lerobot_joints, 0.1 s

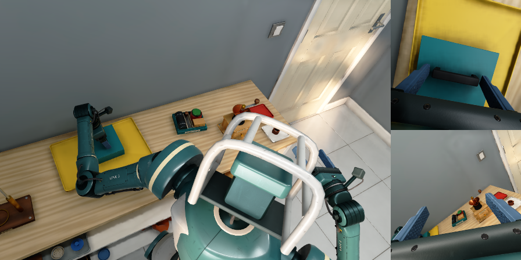R joints 33 31 -17 142 -121 59 32, 399 -45 437, 55 84 -7, 77 -53 -36, 110. L joints -44 35 73 85 -114 94 -73, 87 669 75, 23 -6 -97, -30 -96 -1, 97. Torso joints 450. Base. Camera -256 -33 1129, 51 34 -79, 67 -73 12
{"right_j1.pos": 33.2, "right_j2.pos": 31.4, "right_j3.pos": -16.8, "right_j4.pos": 141.9, "right_j5.pos": -120.7, "right_j6.pos": 59.3, "right_j7.pos": 31.6, "right_grip.pos": 100, "left_j1.pos": -43.5, "left_j2.pos": 35.4, "left_j3.pos": 72.8, "left_j4.pos": 84.9, "left_j5.pos": -114.4, "left_j6.pos": 93.8, "left_j7.pos": -72.6, "left_grip.pos": 88, "t1.pos": 450.4, "forward.pos": 0.0, "left.pos": 0.0, "turn_left.pos": 0.0}

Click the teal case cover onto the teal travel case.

{"right_j1.pos": 33.2, "right_j2.pos": 31.4, "right_j3.pos": -16.8, "right_j4.pos": 141.9, "right_j5.pos": -120.7, "right_j6.pos": 59.3, "right_j7.pos": 31.6, "right_grip.pos": 100, "left_j1.pos": -43.2, "left_j2.pos": 35.1, "left_j3.pos": 72.1, "left_j4.pos": 84.3, "left_j5.pos": -114.8, "left_j6.pos": 92.9, "left_j7.pos": -73.0, "left_grip.pos": 88, "t1.pos": 450.4, "forward.pos": 0.0, "left.pos": 0.0, "turn_left.pos": 0.0}
